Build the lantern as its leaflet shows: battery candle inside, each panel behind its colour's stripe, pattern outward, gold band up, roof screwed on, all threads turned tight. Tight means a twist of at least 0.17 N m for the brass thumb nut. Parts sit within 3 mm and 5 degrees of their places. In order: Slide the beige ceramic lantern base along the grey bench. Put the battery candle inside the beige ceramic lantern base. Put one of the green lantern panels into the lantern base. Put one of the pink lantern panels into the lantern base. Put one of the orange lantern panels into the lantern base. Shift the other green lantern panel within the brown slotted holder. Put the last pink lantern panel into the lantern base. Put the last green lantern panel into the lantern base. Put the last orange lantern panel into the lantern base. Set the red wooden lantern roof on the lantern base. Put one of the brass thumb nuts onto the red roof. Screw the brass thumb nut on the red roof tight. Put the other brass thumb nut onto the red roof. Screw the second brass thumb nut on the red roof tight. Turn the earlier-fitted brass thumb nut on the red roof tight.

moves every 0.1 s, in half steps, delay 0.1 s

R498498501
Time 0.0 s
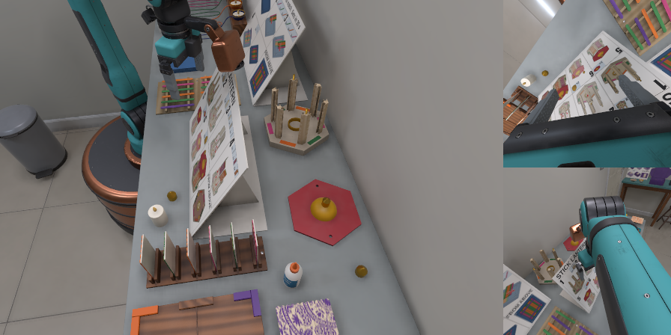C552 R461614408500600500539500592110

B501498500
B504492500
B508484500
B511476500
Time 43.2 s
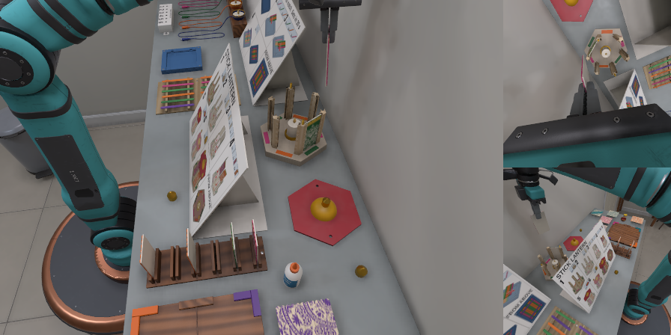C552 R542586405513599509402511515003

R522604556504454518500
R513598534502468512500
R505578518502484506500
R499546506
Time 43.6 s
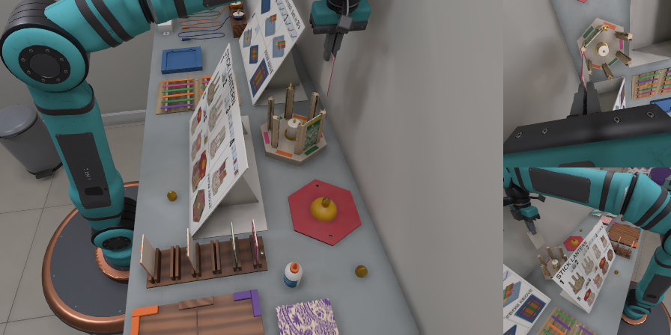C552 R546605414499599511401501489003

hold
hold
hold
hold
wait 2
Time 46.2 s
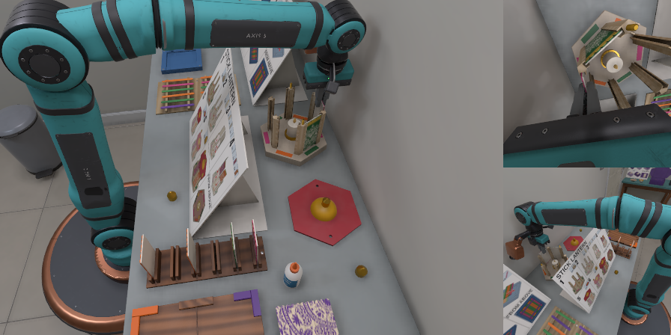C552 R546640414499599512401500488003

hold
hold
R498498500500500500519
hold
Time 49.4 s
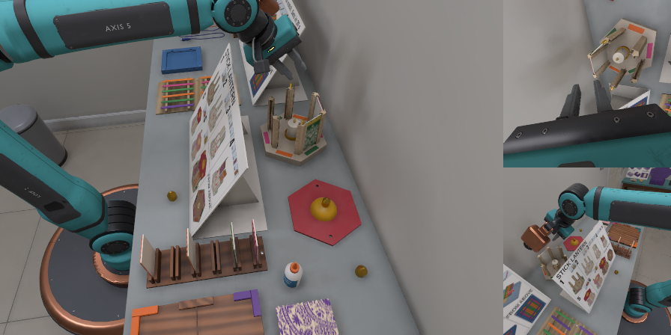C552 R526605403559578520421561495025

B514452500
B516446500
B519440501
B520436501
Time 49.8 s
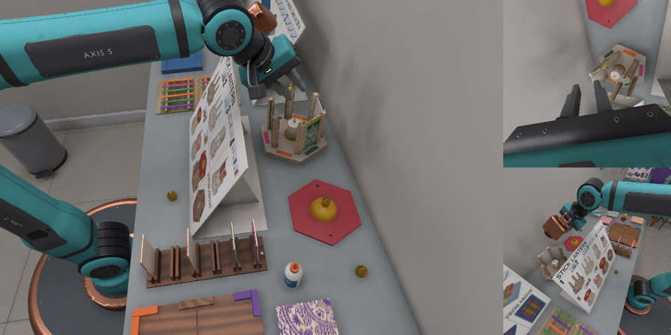C552 R524605383559578520421561495025

B521433500
B521431500
B521431500
B520432500
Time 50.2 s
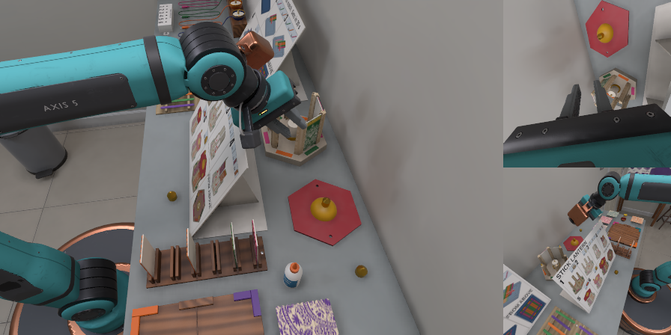C552 R521605354559578520421561495025

B520435500
B519439500
B517444500
B515450500
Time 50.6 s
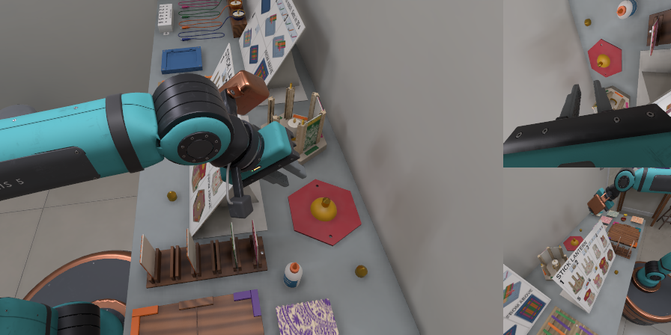C552 R518605325559578520421561495025

B513458501
B511466501
B508474500
B505484500
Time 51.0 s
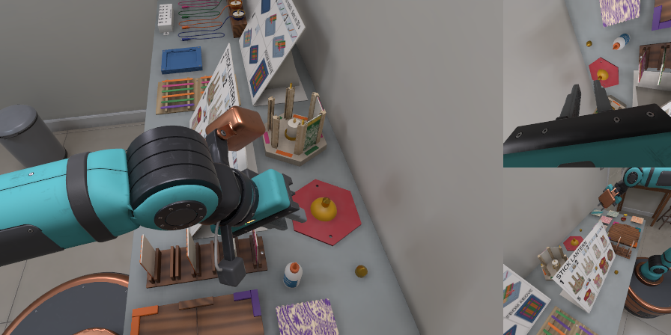C552 R516605306559578520421561495025

B502493500
hold
hold
hold
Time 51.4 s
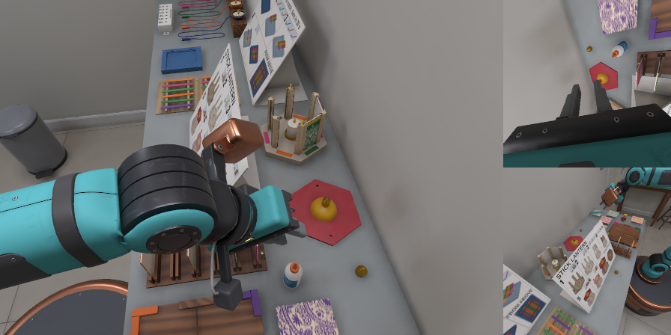C552 R515605302559578520421561495025

hold
R478500507504498506500
R453506515507496512500
R418512528511492519500
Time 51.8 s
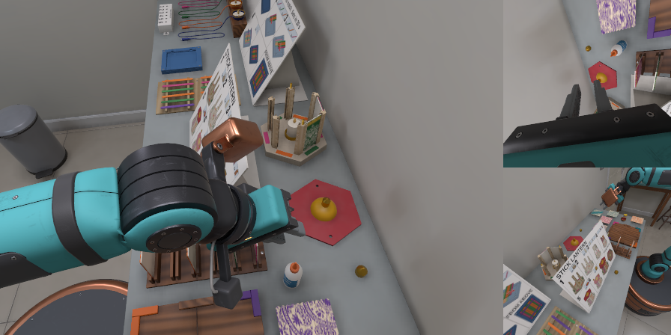C552 R514605303558579521420560495025

R394520535513492523500
R378526541517490529500
R376530541517490535500
R383538538516488543500
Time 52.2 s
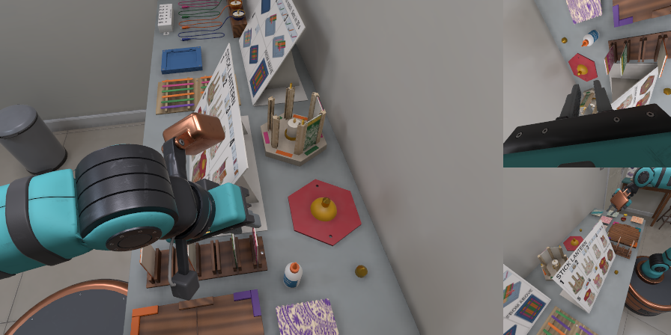C552 R495609309545584531413548495025

R389546536516486547500
R399556532518486549500
R407564530518486547500
R425578524516488545500
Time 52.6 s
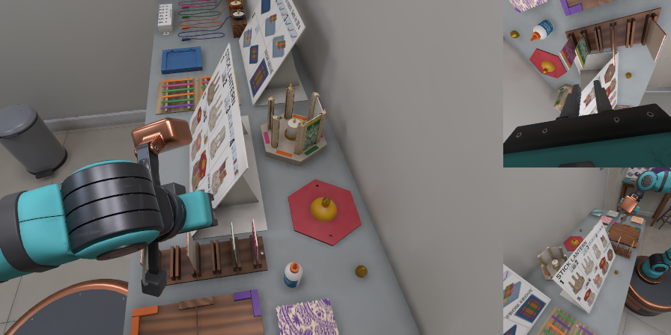C552 R476618315518589542403524492025

R441586520514488539500
R461580513512492531500
R477566508508494519500
R490540503503498510500
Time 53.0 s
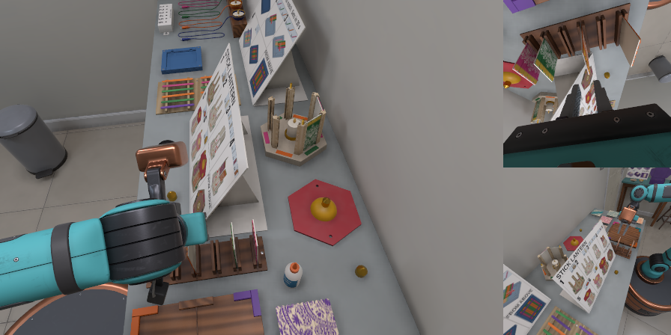C552 R466633319496586550401503487025

hold
R498502500
hold
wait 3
R498500502
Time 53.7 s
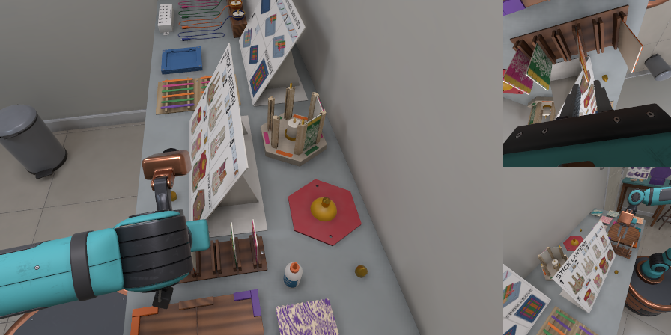C552 R466636319493586551401500486025

hold
hold
hold
R498518500
R498536500502500500500
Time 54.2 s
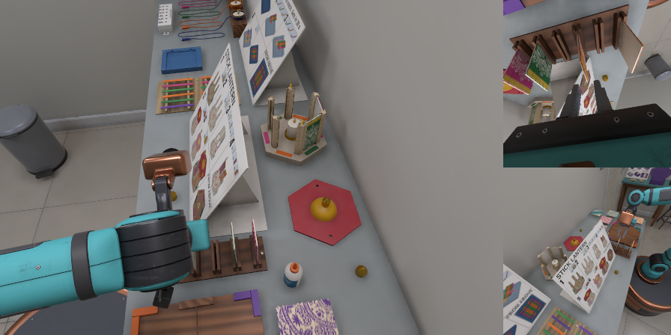C552 R466637319493586551401500486025

R498552500
R498548500
R498532500
hold
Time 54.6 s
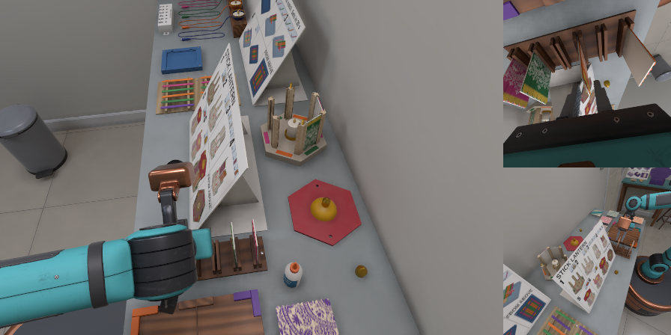C552 R466645319492585551401500486025

hold
hold
R498498502500500500475
hold
hold
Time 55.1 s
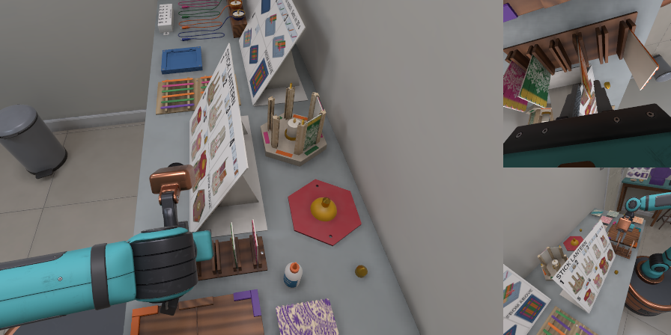C552 R466646319493585551401500486024

hold
hold
hold
R498470500
R498440500
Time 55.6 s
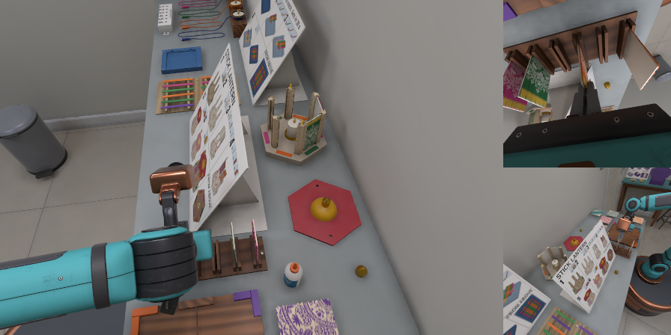C552 R466646319492585551401500486003

R498402500498504500500
R500382504496512502500
R503362510494520501500
R509352517496528502500
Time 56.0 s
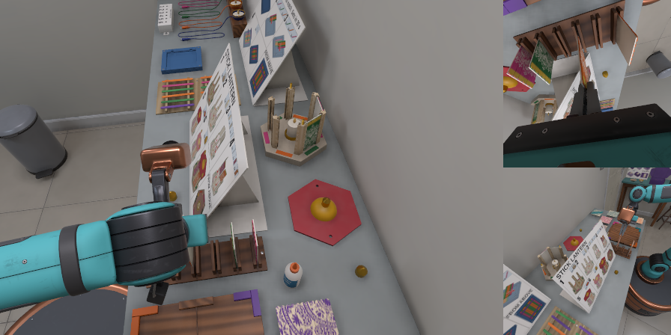C552 R466629319494586550400499491003

R515352527498534498500
R520356538500540498500
R527368551502546496500
R533378560503552496500
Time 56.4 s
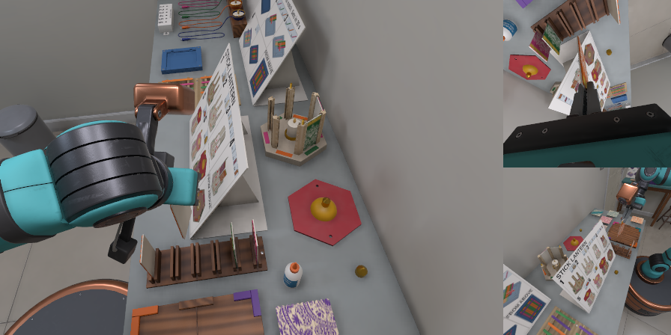C552 R469603324505587548401499512003

R540394570507558495500
R543406577511560495500
R549420586515562494500
R553432592517564494500
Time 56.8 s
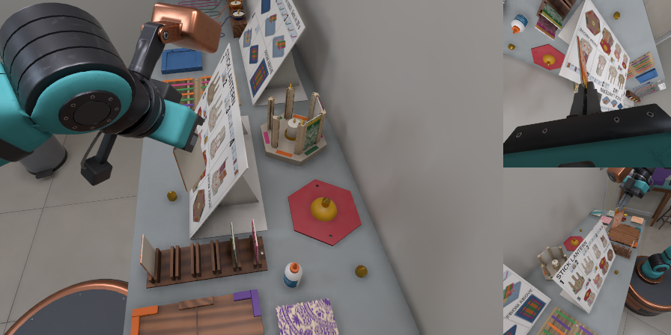C552 R477584336524585546412500547003

R558446598518564495500
R559458601519564495500
R562470604521562496500
R565478606521562497500
